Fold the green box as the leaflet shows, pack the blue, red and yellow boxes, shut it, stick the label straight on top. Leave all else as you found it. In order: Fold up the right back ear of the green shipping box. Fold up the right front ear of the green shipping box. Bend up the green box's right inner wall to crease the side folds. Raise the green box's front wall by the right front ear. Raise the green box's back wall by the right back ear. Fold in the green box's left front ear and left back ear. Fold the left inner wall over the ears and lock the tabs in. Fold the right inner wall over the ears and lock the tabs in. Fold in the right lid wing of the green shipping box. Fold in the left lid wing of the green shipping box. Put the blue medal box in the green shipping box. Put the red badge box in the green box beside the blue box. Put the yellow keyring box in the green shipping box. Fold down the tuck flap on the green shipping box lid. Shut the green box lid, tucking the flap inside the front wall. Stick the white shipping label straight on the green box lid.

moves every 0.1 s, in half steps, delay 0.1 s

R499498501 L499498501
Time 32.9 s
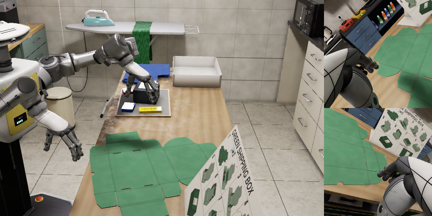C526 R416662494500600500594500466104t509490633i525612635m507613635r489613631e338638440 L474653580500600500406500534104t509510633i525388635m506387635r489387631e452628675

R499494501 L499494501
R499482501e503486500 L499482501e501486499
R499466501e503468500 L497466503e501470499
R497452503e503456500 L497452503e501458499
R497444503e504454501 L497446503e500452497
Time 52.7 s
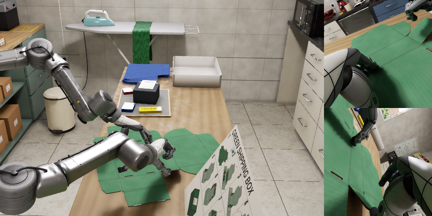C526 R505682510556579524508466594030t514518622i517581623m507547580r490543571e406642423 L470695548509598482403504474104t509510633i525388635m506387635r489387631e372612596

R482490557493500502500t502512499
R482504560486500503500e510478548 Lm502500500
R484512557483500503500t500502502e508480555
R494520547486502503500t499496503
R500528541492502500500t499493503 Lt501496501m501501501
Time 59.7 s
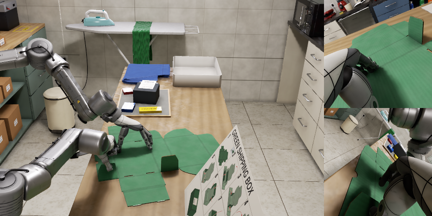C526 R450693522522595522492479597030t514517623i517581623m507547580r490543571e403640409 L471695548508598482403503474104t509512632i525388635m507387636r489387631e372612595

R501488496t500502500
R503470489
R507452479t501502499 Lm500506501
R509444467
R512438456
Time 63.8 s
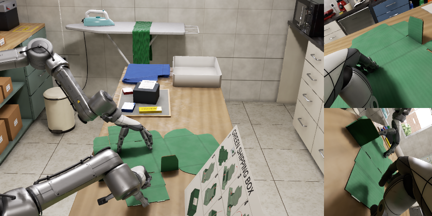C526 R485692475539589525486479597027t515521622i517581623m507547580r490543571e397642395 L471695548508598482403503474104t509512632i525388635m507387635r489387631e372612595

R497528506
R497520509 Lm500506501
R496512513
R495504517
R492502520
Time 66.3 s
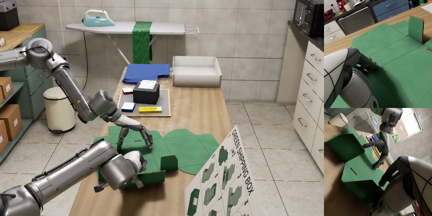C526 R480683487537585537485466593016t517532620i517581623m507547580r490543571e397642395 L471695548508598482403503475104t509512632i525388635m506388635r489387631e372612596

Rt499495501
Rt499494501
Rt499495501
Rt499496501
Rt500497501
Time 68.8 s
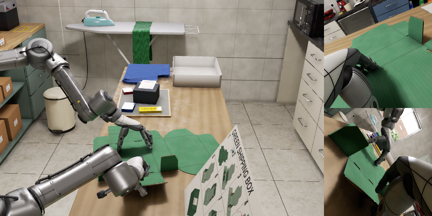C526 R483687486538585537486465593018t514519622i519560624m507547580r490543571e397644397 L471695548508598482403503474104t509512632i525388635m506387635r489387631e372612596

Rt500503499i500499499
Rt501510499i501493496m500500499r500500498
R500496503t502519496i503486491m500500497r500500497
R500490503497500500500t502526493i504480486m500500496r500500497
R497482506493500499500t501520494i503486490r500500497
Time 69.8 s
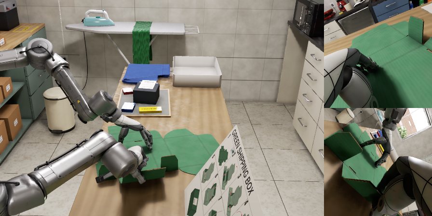C526 R481679490539589524486480597000t517533622i521547620m507547572r490544564e400634399 L471695548508598481403503474104t509512632i525388635m507387635r489387631e372612595

R488458544472500495500t502522491m500500497e522438540
R487462551474500495500t502522491m500500497r500501498
R486466556479500496500t501522491m500501498
R485472560t501522491m500501498r499501499
R483474561496500499500t501521492m500501499r499501499
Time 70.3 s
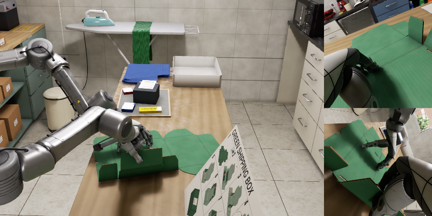C526 R478671503542591507485499599000t517534621i521547620m507548568r489545561e405623410 L471695548508598481403503474104t509511632i525388635m506387635r489387631e372612595

R483482556t501521492
R486488544t501521492r500501499
R491494524t501521492
Rt501521492i504482484
Rt501521492
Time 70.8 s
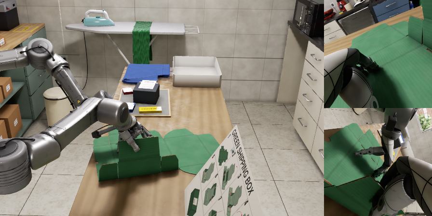C526 R476669512542590506485500599000t517534622i521547621m507548568r489547560e407622415 L471695548508598481403503474104t509512632i525388635m506387635r489387631e372612595

Rt501521492
R499496501t501513496i503488491
R499494501t500502500i500498499
R501490496t500499500i500501500
R505488480i500501500
R508490463t500499499i500501500
R511500450
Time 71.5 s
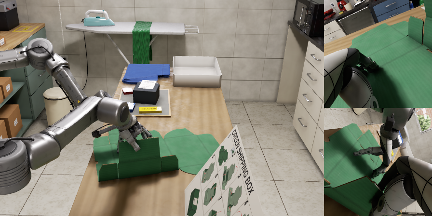C526 R477667509543590507485500599001t517531622i521549621m507548568r489547560e406621413 L471695548508598481403503474104t509511632i525388635m506387635r489387631e372612595

R514502442501500501500t500496500i500504501e492498470
R515502440509500503500t499492500i499512502m500500502r500498504
R514494444517500502500t498489500i497519502m500499508r500499505
R512486453524500504500t498489502i497522501m500500508r500499506
R510480454526500505500t498489506i497519500m500500507r500499506
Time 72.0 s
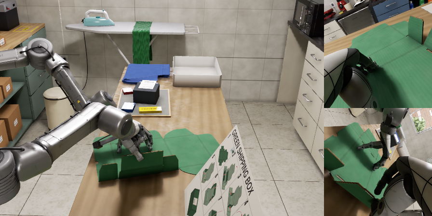C526 R480666495541590515485491598017t515522622i519563623m507548573r489545564e402623401 L471695548508598481403503474104t509511632i525388635m506387635r489387631e372612595

R509484445524500506500t498490506i498513500m500499505r500499505
R504490446520500505500t499496502i499507500r500499505
R502496469m500499503
R501500493503500500500t501503498 Lm500505501
R499500504t501503498
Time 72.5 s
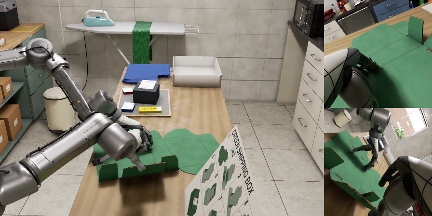C526 R481663484539587530486474596034t513513627i517580623m507547580r489544571e399628394 L471695548508598482403503474104t509511632i525388635m506387635r489387631e372612595

Rt501503498
Ri500501501
Rt499497503i500507506m499501508r500499503 Lm500506502
Rt497488509i502518512m498506528r500497520
Rt496479509i505524511m498533549r499520549
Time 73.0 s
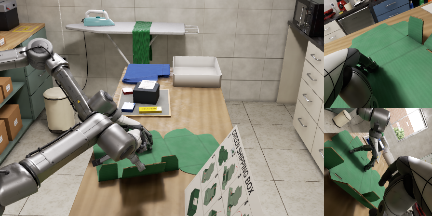C526 R481663484539587530486474596040t513512629i517589630m507547591r489542577e398628394 L471695548508598481403503474104t509511632i525388635m506387635r489387631e372612595

Rt496478504i507520505m498556544r498557555
Ri506510501m499553526r500571537
Ri504506499m503531506r501545512 Lm500506501
Rm502517500r501518499
Rm502509499r500507498
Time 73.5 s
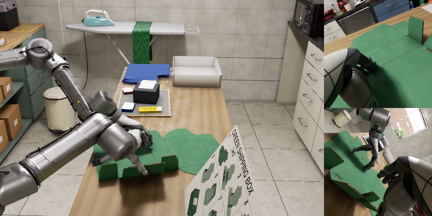C526 R481663484539587530486474596103t509490633i525612635m506607636r488607632e398628394 L471695548508598481403503474104t509511632i525388635m506387635r489387631e372612595

Rt500502501m501500500r500503499
R469504504496500496500t501507501i500496501r500497500
R427512508490498488500m500495500e473480450
R398516508487494482500i500496500m500496500r500495500
R393516508487494482500t501503500i500497500m500496500r500496500
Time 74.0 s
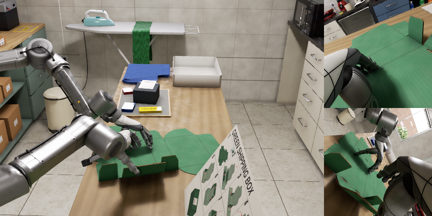C526 R469665485545586525483481597093t510497634i525608636m507606635r488606632e393624385 L471695548508598481403503474104t509511632i525388635m506387635r489387631e372612595

R394516510487494485500t501504500i500497500m500495500r500496500
R393518511487494485500i500496500m500495500r500496500
R396518514488494483500t501504500m500495500r500496500
R399522520488494483500t501504500i500497500m500495500r500496500
R439532538490494488500t501504500i500497500m500495500r500495500
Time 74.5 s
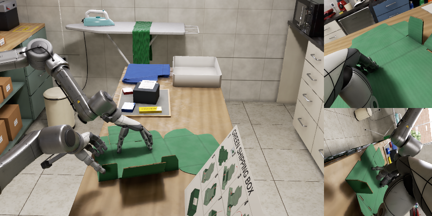C526 R442669488557580517476496597081t511503634i525602636m506599635r489600632e386625375 L471695548508598481403503474104t509511632i525388635m506387635r489387631e372612595

R496540562494496492500t501504500i500497500m500495500r500495500
R539550570t501504500i500497500m500495500r500495500 Lm500507501
R555558558t501504500i500497500m500495500r500495500
R549550536t501504500i500497500m500495500r500495500
R533538518t501504500i500497500m500495500r500495500
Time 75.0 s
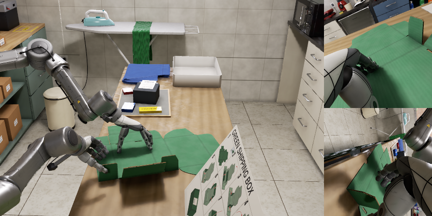C526 R448682502559579516475500597069t512509634i525597636m506591635r489592631e395637389 L471695548508598481404503474104t509512632i525388635m507387635r489387631e372612595

R517520505t501504500i500497500m500495500r500495500
Rt501504500i500497500m500495500r500495500
R501500501t501504500i500497500m500495500r500495500
Rt501504500i500497500m500495500r500495500
Rt501504500i500497500m500495500r500495500
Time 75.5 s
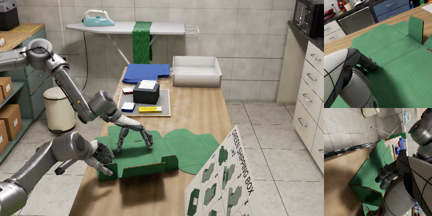C526 R451685502560579516475499597057t513515634i525593636m506583636r489584632e395638390 L471695548508598481403503474104t509511632i525388635m507387635r489387631e372612595

Rt501504500i500496500m500495500r500495500
Rt501504500i500496500m500495500r500495500
Rt501504500i500496500m500495500r500495500
Ri500496500m500495500r500494500
Rt501503501i500496500m500495500r500495500
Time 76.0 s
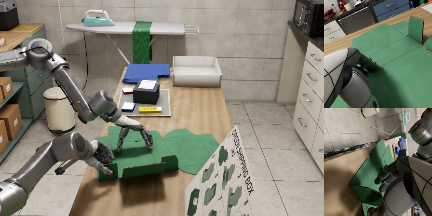C526 R451685502560578516475499597045t514520634i525587636m506575636r489576632e395638390 L471695548508598481404503474104t509511632i525388635m507387635r489387631e372612595

Rt501503501i500495500m500495500r500494500
Rt501504500i500495500m500495500r500494500
Rt501506500i500494500m500495500r500494500
Rt501506500i500494500m500494500r500494500
Rt501505500i500494500m500494500r500494500 Lm500507501
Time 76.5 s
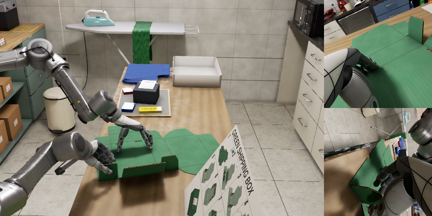C526 R451685502560578516475499597030t515527634i525579636m506567636r489567632e395638390 L471695548508598481404503474104t509511632i525388635m507387635r489387631e372612595

Rt501505500i500494500m500494500r500494500
Rt501505500i500494500m500494500r500494500
Rt501505500i500493500m500494500r500494500
Rt501505500i500493500m500494500r500494500
Rt501505500i500493500m500495500
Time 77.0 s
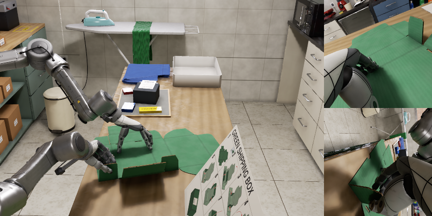C526 R451685502560578516475499597013t516534634i525569636m506558636r489558632e395638390 L471695548508598481403503474104t509511632i525388635m507387635r489387631e372612595

Rt501505500i500493500
Rt501505500i500493500
Rt501505500i500493500
Rt500500499i500493499 Lm500507502
Rt500504499i500497499m500498499r500498500
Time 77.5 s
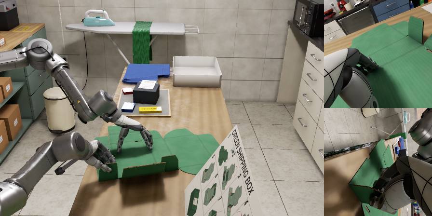C526 R451685502560578516475499597002t517539635i525558636m506556636r489556632e395638390 L471695548508598481403503474104t509511632i525388635m507387635r489387631e372612595

Rt501513495i499494497m500495497r500496500
Rt502523492i498491496m500492496
Rt503526489i498489494m499491495r500495497
Rt503525490i498490496r500493497 Lm500507501
Rt503525490i498491496
Rt502525490r500495498
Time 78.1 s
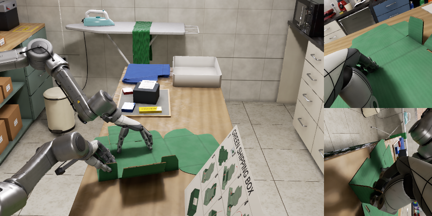C526 R451685502560578516474500597000t517541634i524555634m506554635r488554632e395638390 L471695548508598481404503474104t509512632i525388635m507387635r489387631e372612595

Rt502525490m500492496r501494497 L494530500
R502498504t502525490 L494540500
R504496504t502525490 L494542500
R509494505t502525490
R516492507497500506500t502525490
R523488508495500511500t502525490
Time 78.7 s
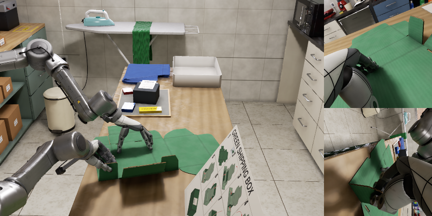C526 R451684502559579516474500597000t517541634i524555634m506555636r489554632e396636392 L471695548508598482404503474104t509512632i525388635m507388635r489387631e372612595

R526488508495502517500t502525490
R526490508493502521500t502524490
R524492506494502524500t502524490 L493542499
R526492508494500524500t502524490
R526494508492500526500t501524490
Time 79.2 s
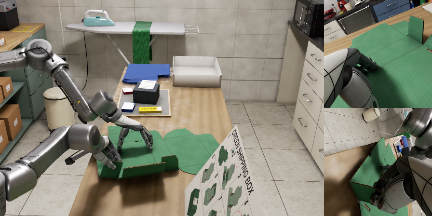C526 R456683503543589511475500597000t517541634i524555634m506555636r489554632e401628400 L471695548508598482404503474104t509512632i525388635m507387635r489386631e372613595

R527496509492502526500t501524490 Lm499507502
R527498509494502527500t501524490
R527498509494500527500t501524490
R530502509493500521500t501524490i499492496r500493496 Lr499501500
R534504510495500511500t501524490 Lm499507503
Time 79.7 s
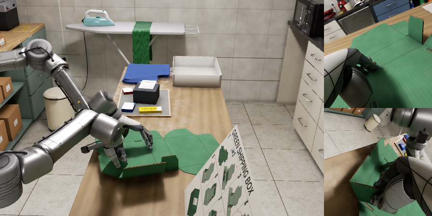C526 R460682505520598506474499597000t517541634i524555634m506555636r489554632e406627413 L471695548508598482404503474104t509512632i525388635m506387635r489386631e372612595

R536510512497502506500t501524490
R537516510t501524490i498492497m500491495
R534520508t501524490r500495497 Lr501500500
R531522508500500500500t501524490r500497498
R526522505499500501500t501523490m499490494e505506532 L494544500
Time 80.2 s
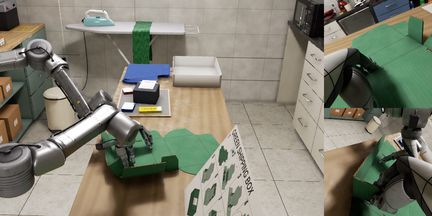C526 R467685507515599504474500597000t517542634i525555634m507556636r489552630e408629422 L471695548509598482404504474104t509511632i525388635m506387636r488387631e372613595

R520522505t501522491r499500500
R516520504t500522491m498488494 Lm500507501
R514518502t500521491r500501501
R510518501t500521491m498488493
R506518500t500521491
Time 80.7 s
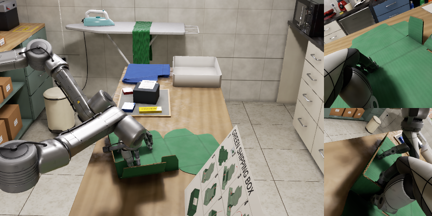C526 R471688508513599504474500597000t517543634i525556634m506557637r489551630e409630426 L471695548508598482404503474104t509512632i525388635m507387635r489387631e372613595

Rt500522491i498490496m500487493r500499500
R503512500t500522491
Rt500522491
Rt500522491
Rt500522491r500499500
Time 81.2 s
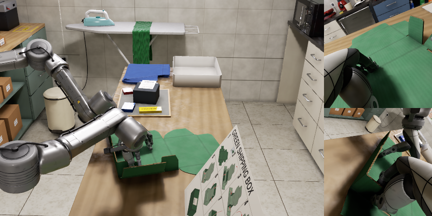C526 R471689508514599504474500597000t517542634i525556634m509556637r489550630e409631427 L471695548508598482404503474104t509512632i525388635m507387635r489387631e372613595

Rt502530486i496486493m497485491r500498499 L494534500
Rt502531485i496485493 L494522500m499507502
Rt502532484m498483490r500497499 L494488500m499507502
Rt502532485i498484493r500499499 L494442500e493456504
Rt502532485 L493402493497502500500t500499500
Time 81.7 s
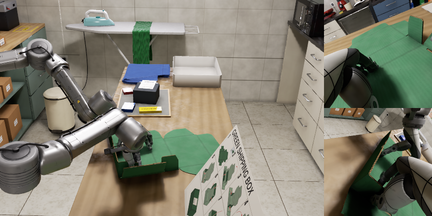C526 R472690508513599504474500597000t517543633i524556634m505556636r489549630e409631426 L470693548508598481403503474101t509507633i525388635m506391637r489387631e371609596

Rt502532485i496485493r500499500 L483390483496502504500t500503500m500496499
Rt502532485i493487494 L465424461490504513500t499504500m501494499
Rt502533484i493488494 L449468438484506523500
Rt502533484r500499499 L449520438485506524500m500497499e511494477
Rt502532484i495486493 L462560453489506520500m500499499
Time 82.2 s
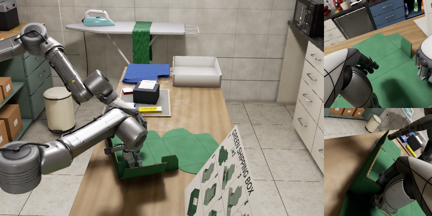C526 R472689508514599504474500597000t517542634i525555634m508556636r489548630e409630426 L462675538497596473403490477104t509510633i525388635m507388636r489387631e369595595

Rt502532484 L482580475493504513500
Rt502532484 L501582493
Rt502532484 L509564503
Rt502532485 L504542501e511534488
Rt502532485 L499530501e508524491
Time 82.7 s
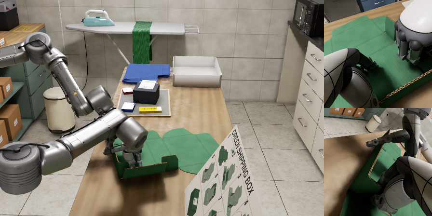C526 R472690508514599504474500597000t517542634i524555634m508556636r489547629e409630426 L460691533489595470404483480104t508514632i525388635m507388635r489389631e372605592

Rt502532485m497483490 Lt501495502r499497500e507522493
Rt502532485 L500528503t501493503
Rt502532485 Lt501491503r498496500
Rt502532485 Lt501490504m499498501r498494500
Rt501529487i498487494m497485492 Lt501489504m499497501
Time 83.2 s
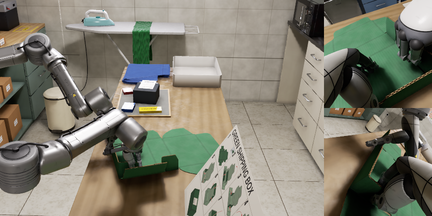C526 R472690508514599504474500597000t517542634i524555634m508556636r489547629e409631427 L460691533491595471403485479104t508515631i525388635m507389635r490390631e373606592

R497502500t500514495i499494497m498493496 Lt502488504r498493499
R497498500t500500499i500501500m499500500 Lt502487504m499497500r497492499
R496490499t500499500m498501500r500501500 Lt502488504
R497484500 Lr497491498
R499474499i500501500m500500499r500501500
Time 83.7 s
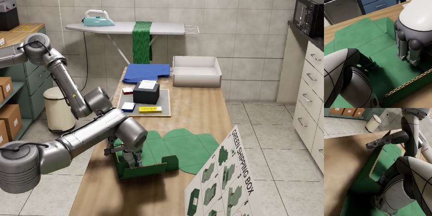C526 R472689508514599504475500597001t517540634i524557635m508558637r488549630e409630426 L460691533492595471403486480104t509511633i525388635m507385635r490386632e372606592

R499462499t500499500i500501500m500501499r500501499 Lm498501500r496496499
R500442500t499495500i500506500m500506499r500506499 Lm498502501
R506428503501500496500t498491499i500510500m499512498r500514500e500462497 Lm498503501
R523440505502500486500t498489500i501513500m499513499r500517501e500468497 Lr496498500
R537468510506498476500t498489500i501513501m499512500r500518502e500488500 Lt500498500m498504501
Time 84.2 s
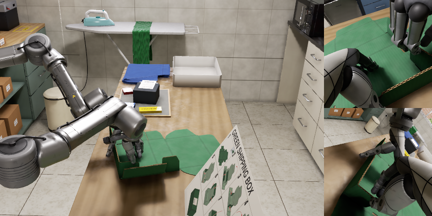C526 R473675508517598505475500597015t516534634i524565635m507566635r488560630e409623425 L461691533493595471403486480101t510503635i525388635m507385635r489385631e373606592

R546494513508498472500i501509501m499508501e502504507 Lt500501500r496498500
R550504514509498470500r500508501 Lt500502500m498504501r496498500
R548510513509498470500t500499500 Lt500503499m498504501r496498500
R548512513509498470500 Lt500501499
R548512513509500470500 Lt500502499m498504501
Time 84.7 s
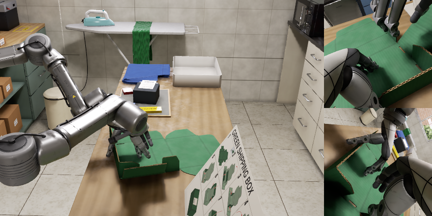C526 R486673511541590512473500596035t514525634i525576636m506576636r488576631e409626426 L461692533493596471403487480104t509507634i525388635m507386635r489386631e373606592

R547512514508500469500 Lr496498500
R534508510505500477500 Lt500501500m498504501
Lt500501500m498505501
R503502503 Lr496498500
Lt500498500r496499500
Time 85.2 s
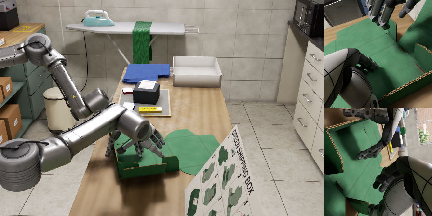C526 R495675514556581516472500596035t514525634i525576636m506577636r488576631e409629427 L461692533493596471403487480104t509511633i525388635m507386635r489386631e373606592

Lm498505502
Lt500497501
Lt500497501m498505502
R500502503 Lr496499500
Lt501496501
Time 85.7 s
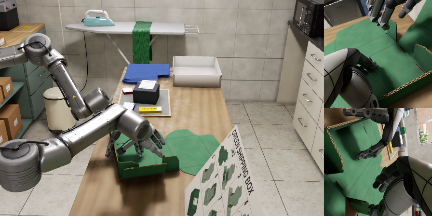C526 R495675514557581516472500596035t514525634i525576636m506577636r488576631e409630427 L461692533493596471403487480104t509509633i525388635m506386635r489386631e373606592

Lm498506502
Lr496499500
Lt500498500
R504510501t500502501i500497500m500497500r500497500 L492528506
R524534504501504499500t501505501i500494500m500494500r500495500 L492534506
R538550506500506500500t501505500r500495500 L492540506
R533544506500504500500t501507500i500494500m500494500r500495500 Lm499506502
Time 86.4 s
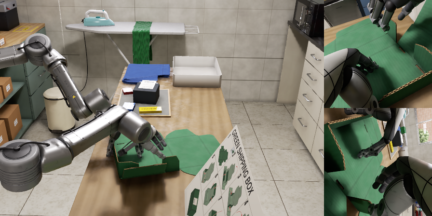C526 R498679514557581516474500597028t515528635i525572636m506573636r488573631e409633433 L461692533494596471403488480103t509507633i525388635m506387635r489387631e373607592

R520528505500504500500t501506500i500494500m500494500r500495500 Lr496498501
Ri500494500m500494500r500495500 L490538504
R503506500t501505500i500494500m500494500r500495500
Rt501506500i500494500m500494500r500495500 Lr495497500
Rt501506500i500494500m500494500r500495500
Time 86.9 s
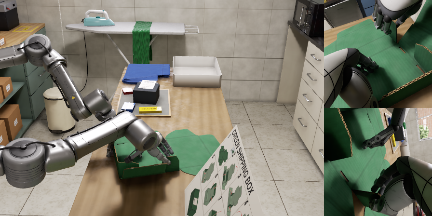C526 R502684514557581514476500597011t516536635i525563636m506564636r488565632e409635437 L461692533495596472403489480103t509507633i525388635m507388635r489388632e373607592

Rt501506500i500493500m500494500r500494500
Rt501506499m500494499r500494500 Lm498504502r495496500
Ri500496499r500494500
Rt501511496i498493497m500497498r500493500
Rt503524489i497486493m500494496
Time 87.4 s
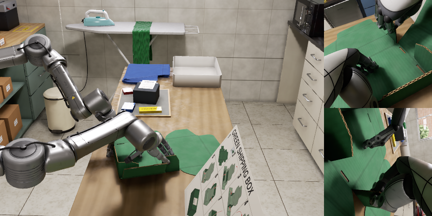C526 R502684514557581514476500597000t517541635i525557636m506557636r488556632e409635437 L461692533495596472403489480103t509507633i525388635m507388635r489388632e373607592

Rt505536481i495480490m499491494r501494497
Rt505536481r501492496
R500500503t504536482 Lr495495499
Rt504535482m500492496r500494497
Rt504535482 Lm498503501
Rt504535482
R497500500t504535482 Lr495494499
R493498499t504535482
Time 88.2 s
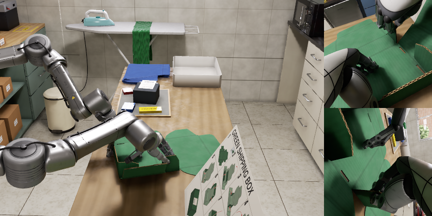C526 R502684514557581514476500597000t517542634i526555635m506556635r488555632e409635437 L461692533495596472403489480103t509507633i525388635m507388635r489388631e373607592

R490496499t504535482 Lm498503502
R486496498t504535482e502494483 Lr494494499
R483496498501500496500t504535482e501496470
R483498498503500489500t504536482r500495498e498502459
R480498498504500484500t504536482m500493497e496504452 Lm498502502
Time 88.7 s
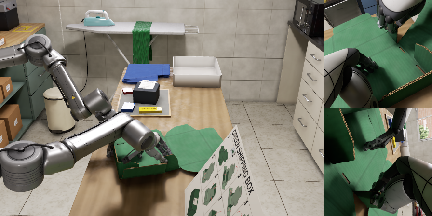C526 R500683514560578515476500597000t517542634i526555635m506555634r488554631e409635429 L462692533495596472403489480103t509507633i525388635m506388635r489388631e373607592

R480500498505500483500t504536482 Lr494493499
R480500498505500483500t504536482
R480502498505500483500t504536481
R480502498505500483500t504536481 Lr495492499
R480504498505500483500t504536481 Lm498501501
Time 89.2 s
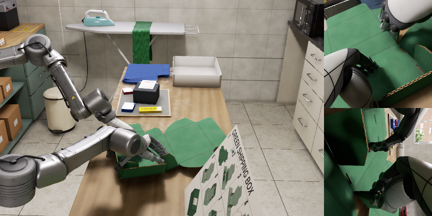C526 R497683513573566518476500597000t517542634i526555635m506555635r488554631e406638418 L461692533495596472403489480103t509507633i525388635m506388635r489388632e372607592

R474504498505500489500t504536481i494481490
R470504497501500499500t504536481
R469506495499500507500t504536481 Lr495492498
R469510495497500511500t504537481m500494497r501496498
R469514495497500511500t504537481
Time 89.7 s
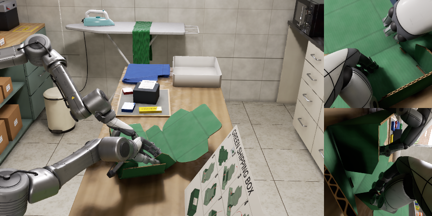C526 R491684512576562519476500597000t517541634i527555635m506555634r488554631e404642412 L461692533495596472403489480103t509507633i525388635m506388635r489388632e372607592

R472518495496500513500t504537481i494482491m500495497 Lr495491498
R474522495496500516500t504537481r500496498 Lm499501501
R476524496496500516500t504537481m500495498
R479526496498502514500t504537481r500496498 Lm499501501
R483528498497502511500t504537481
